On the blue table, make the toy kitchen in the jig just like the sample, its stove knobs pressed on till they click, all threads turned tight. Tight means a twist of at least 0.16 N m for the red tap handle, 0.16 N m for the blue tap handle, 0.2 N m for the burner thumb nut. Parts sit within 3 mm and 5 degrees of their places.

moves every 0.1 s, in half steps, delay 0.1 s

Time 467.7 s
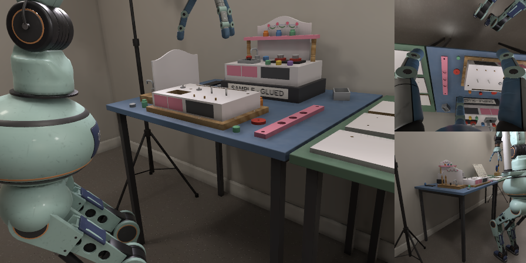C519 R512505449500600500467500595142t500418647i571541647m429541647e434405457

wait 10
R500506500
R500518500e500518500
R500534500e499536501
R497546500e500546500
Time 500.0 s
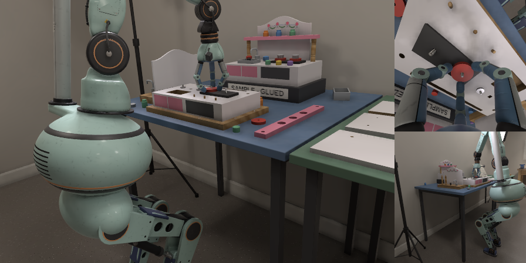C519 R513551513501600502418500558044t500474646i528517646m474515646e455424495

Rt500490500i508504500m493504500
Ri504502500m496502500
Ri499499500
R501492499
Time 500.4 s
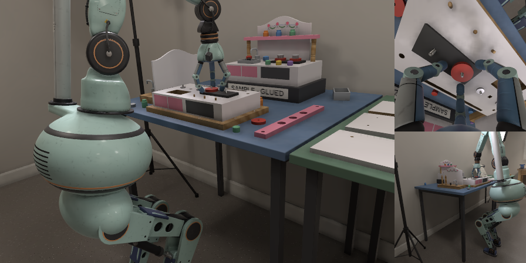C519 R513551513501600503418500558060t500463646i535520646m468519646e455424495

R506474495
R521466478500502500500
R543470452499508501500
R561478431499510501500
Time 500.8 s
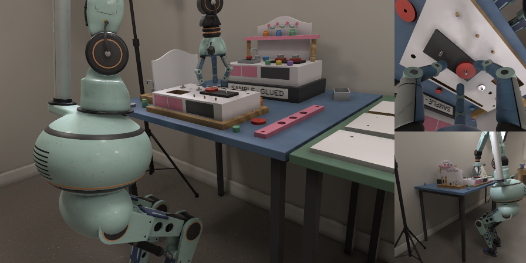C519 R516545509501600503419499559058t500463646i533519647m468519646e453423494

R570488417499510501500
R572496413497508500500
R572504413497508500500
R567524420497508500500
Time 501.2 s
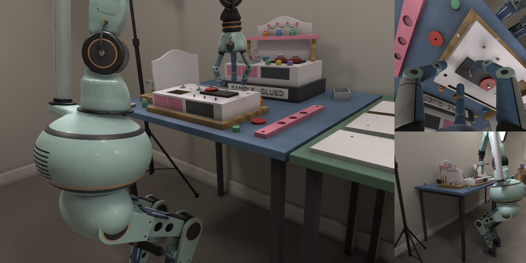C519 R531543492500600502423499564058t500463646i533519647m468519646e461425493

R564554436497508500500
R553574460497508500500
R538578482497506500500
R524570494
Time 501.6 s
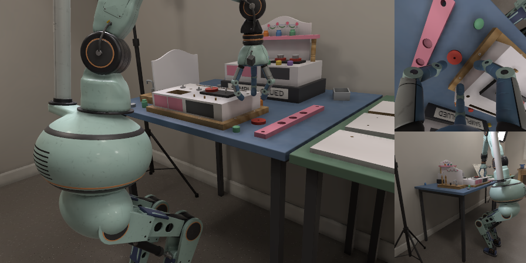C519 R543555479499600501427498569058t500463646i532519647m468519646e478432490

R514552498497502497500
R507534499
R503518500
R500510500
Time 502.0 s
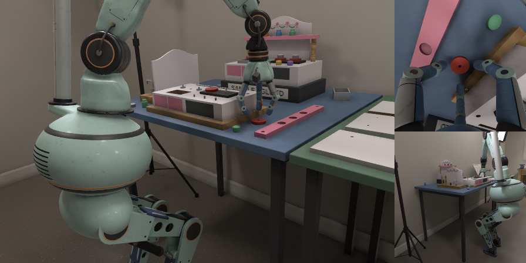C519 R546565479500600500428500570058t500463646i532519647m468519646e488437489

R500506500
R500504500
hold
hold
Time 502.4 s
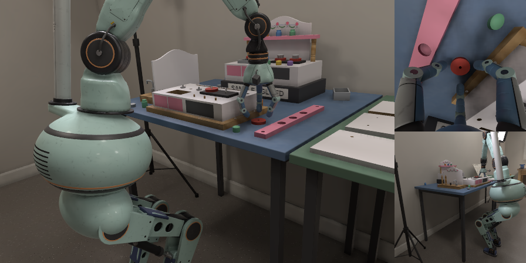C519 R546566479500600500428500570058t500463646i532519647m468519646e489438489

hold
R500502500
R500508500
R500510500
R500510500
R500512500
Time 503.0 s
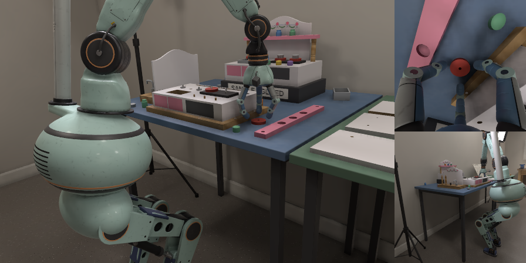C519 R546567479500600500428500570058t500463646i532519647m468519646e490439489

R500512500
R500512500501500501500
R500510500
R500508500
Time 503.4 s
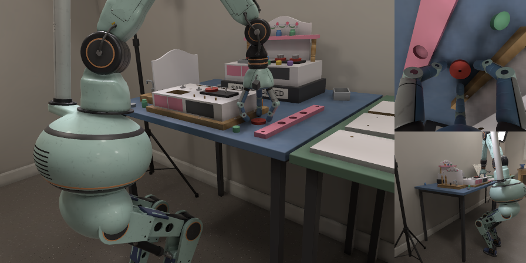C519 R546570479500600500428500570058t500463646i532519647m468519646e492440489

hold
R500504500
R500504500
R500504500
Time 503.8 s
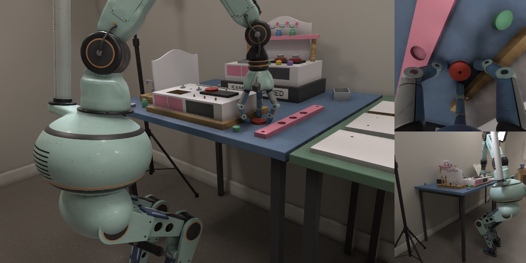C519 R546571479499600500428499570058t500463646i532519647m468519646e492441489

hold
R500502500
R500504500
R500504500
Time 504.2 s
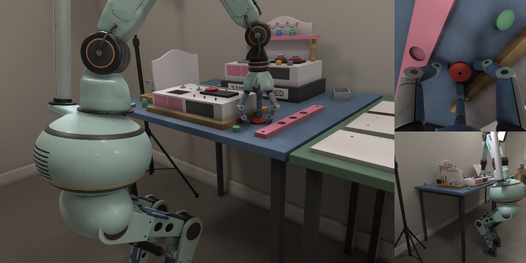C519 R546572479499600500428499570058t500463646i532519647m468519646e493441489

R500500500
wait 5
Rt500505500i496498500m504498500
hold
Rt500505500i496498500m504498500
Rt500505500i496498500m504498500
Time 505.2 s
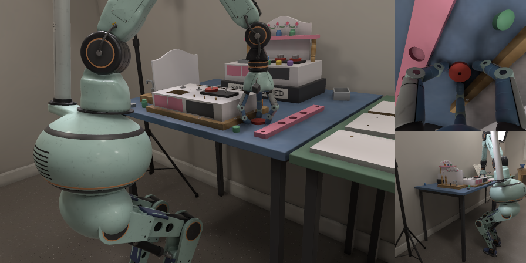C519 R546572479499600500428499570051t500467646i530517646m471517646e493441489

Rt500505500i496498500m504498500
Rt500505500i496498500m504498500
Rt500505500i496498500m504497500
Rt500501500i499499500m501499500
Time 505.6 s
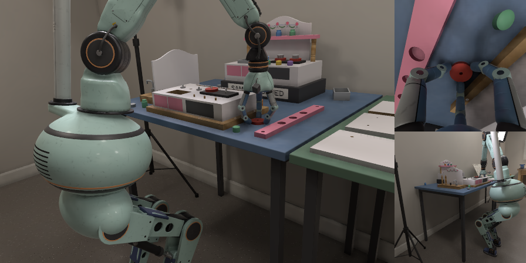C519 R546572479499600500428499570042t500472647i526516647m474515647e493441489

Rt500504498i494496498m505496498
Rt500507497i490494496m510494496
R500498500t500509497i489493496m511494496
R499482501t500508497m511494496
R494460505500502500500
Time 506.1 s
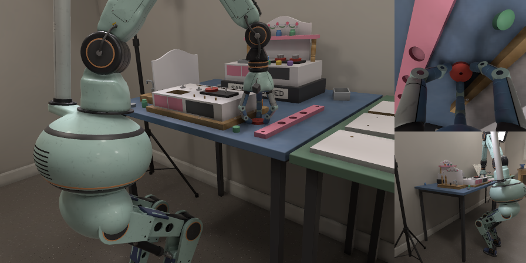C519 R546572479499600500428499570040t500473646i525515646m475514646e493441489

R485436513500504500500
R476420524500504500500
R467412532500506500500
R459410538500508500500
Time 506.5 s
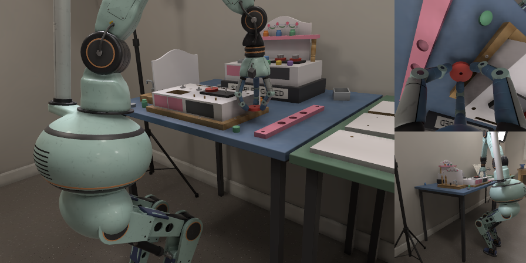C519 R543559482500600500430500571040t500473646i525515646m475514646e482434491

R445428547
R434452558500506503500
R438472557
R448486550501502501500
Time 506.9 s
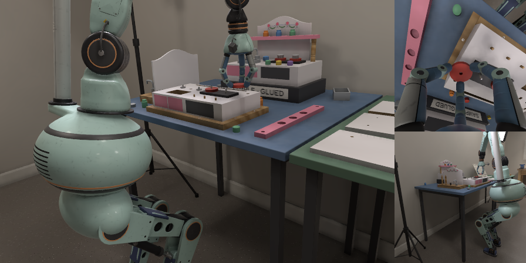C519 R532543492501600500434500575040t500473646i525515646m475514646e463426493

R466498539501502501500
R480508526
R492514512
R498514504
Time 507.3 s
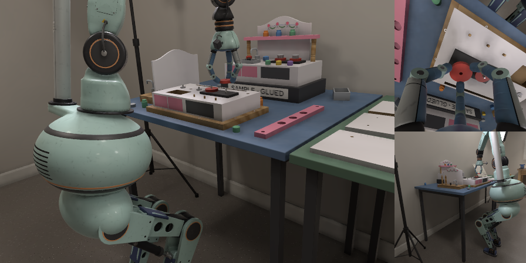C519 R524542501500600500435500576040t500473646i525515646m475514646e457424494

R500510500
R500506500
R500504500
hold
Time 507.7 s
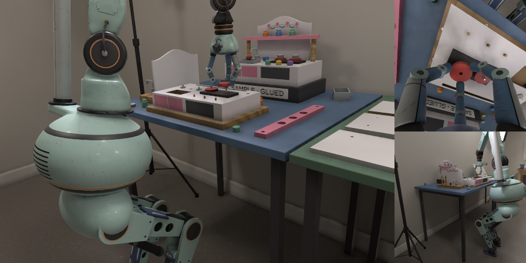C519 R523545501500600500435500576040t500473646i525515646m475514646e458425494

R500502500
hold
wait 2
R501502499
R501504499501500499500
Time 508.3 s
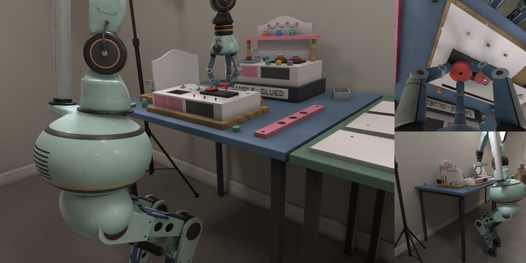C519 R523545501500600500435500576040t500473646i525515646m475514646e458425494

R501504499503500497500
R500504497
R500504500
R500504500
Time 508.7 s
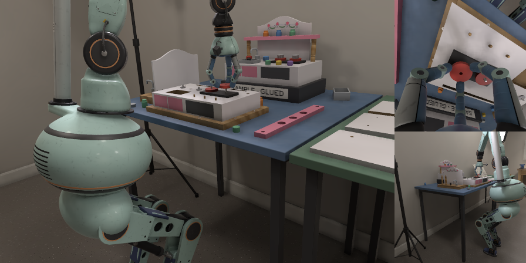C519 R524546501501600502435499576040t500473646i525515646m475514646e459425494

R500504500
R500504500
R500506500
R500508500
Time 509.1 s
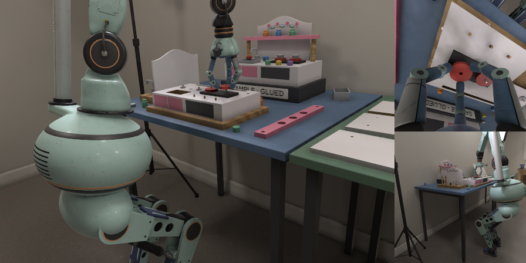C519 R524547501501600502435499576040t500473646i525515646m475514646e459425494

R500510500
R500510500
R500512500
R500512500
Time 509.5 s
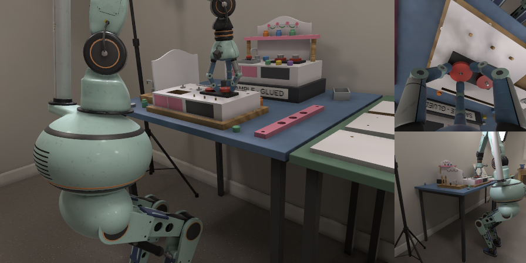C519 R524549501501600502435499576040t500473646i525515646m475514646e461425494

R500510500
R500506500
R500504500
R500500500
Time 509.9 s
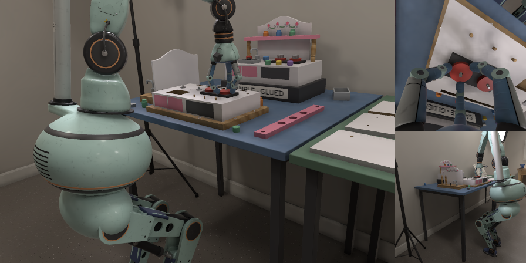C519 R524551501501600502435499576040t500473646i525515646m475514646e462426495

Rm511495496
hold
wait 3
Rt500504499i495497498m506497498
Rt500501500i499500500m501500500
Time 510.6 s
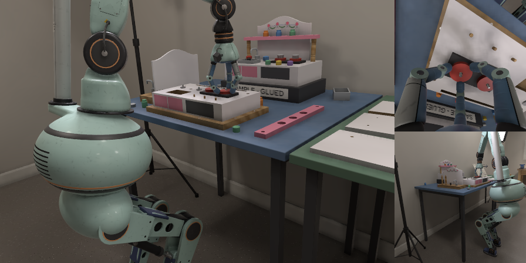C519 R524551501501600502435499576040t500473646i525515646m476514646e462426495

Rt500498500i502501500m498501500
Rt500496500i503502500m497502500
Rt500493500i505503500m495503500
Rt500494500i506503500
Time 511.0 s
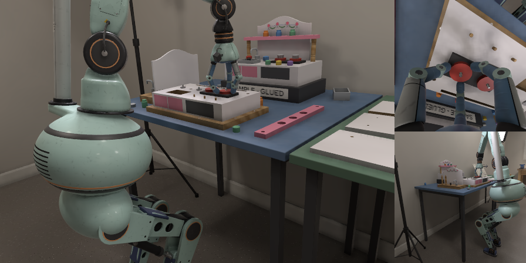C519 R524551501501600502435499576046t500470646i527516646m473516647e462426495

Ri506503500
Ri505502501m499500500
R500492506
R498474513i499500500
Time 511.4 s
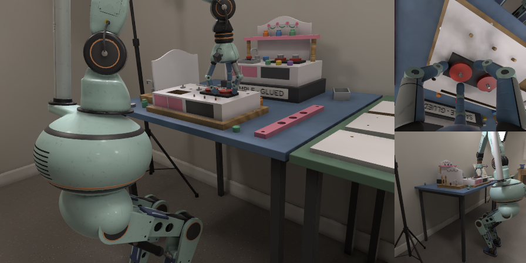C519 R524551501501600502435499576056t500465646i533519647m470518647e462426495

R494464538i497499500
R489468577
R485476605i498499500
R483478618
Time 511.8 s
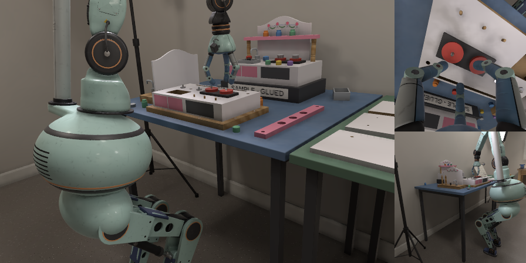C519 R522544513501600501435500576055t500465646i531518647m469518647e458425495

R481478625
R481478625
R481478625
R483480624
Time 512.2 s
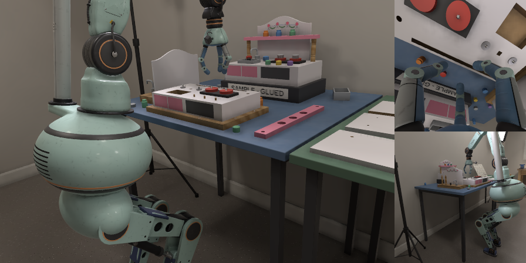C519 R518539540501600500435501576055t500465646i531518647m469518647e458426499

R486482624504500502500
R491482624
R498486629
R507492629503498500500
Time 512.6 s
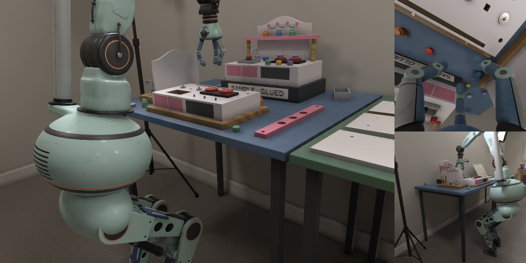C519 R516535567501600501435500576055t500465646i531518647m469518647e463429508

R515496627
R521498627
R525500626
R527502627
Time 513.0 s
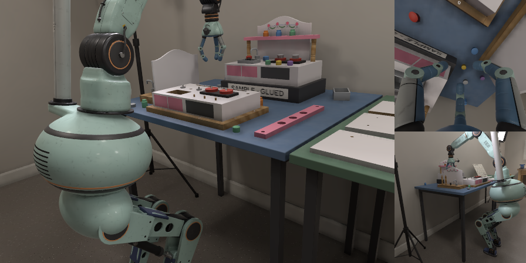C519 R519534595501600501434500575055t500465646i531518647m469518647e471440524

R524510624
R524524621
R521548606504498499500
R516582583
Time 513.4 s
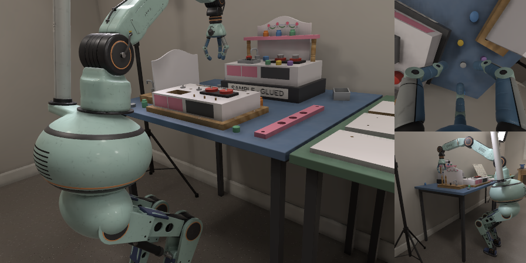C519 R525537621501600502434499575055t500465646i531518647m469518647e478461544

R509600554
R504600534
R503582521
R504562513
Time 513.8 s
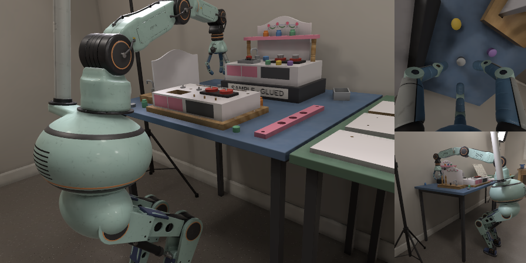C519 R526557632501600502434499575055t500465646i531518647m469518647e481484555

R502540509
R500522503
R500510500
hold
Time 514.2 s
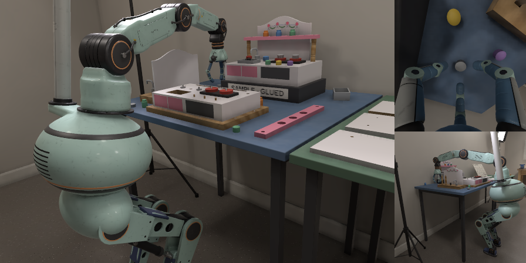C519 R526565634501600503434499575055t500465646i531518647m469518647e482490557

R500504500
hold
R500502500
hold
hold
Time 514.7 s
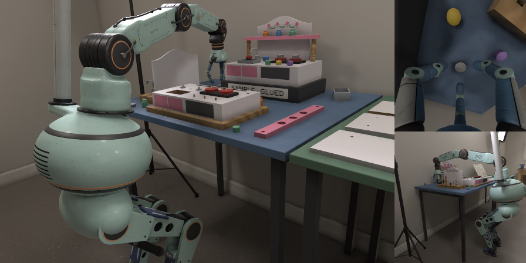C519 R526566634501600503433499575055t500465646i531518647m469518647e482490557

R500514500t500504500i496497500m504498500
R500526500
R500528500t500504500i496497500m505497500
R500520500t500504500i496498500m504497500
